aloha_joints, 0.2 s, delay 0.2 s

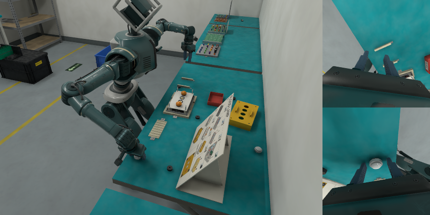R joints 90 107 -111 96 -66 75 -107, 252 -513 20, 2 44 -90, -100 3 -1, 58. L joints 86 100 -78 135 -83 95 -93, 273 378 150, 1 -1 -100, 78 -63 1, 44. Torso joints 346. Base. Camera 588 -1199 826, -25 78 -57, 95 32 2
[1.502, 1.738, -1.358, 2.355, -1.455, 1.655, -1.623, 0.40, 1.568, 1.873, -1.933, 1.675, -1.145, 1.304, -1.876, 0.53, 0.346, 0.000, 0.000, 0.000]

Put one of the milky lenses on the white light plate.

[1.502, 1.738, -1.359, 2.355, -1.455, 1.655, -1.623, 0.40, 1.566, 1.870, -1.933, 1.673, -1.144, 1.305, -1.883, 0.17, 0.346, 0.000, 0.000, 0.000]
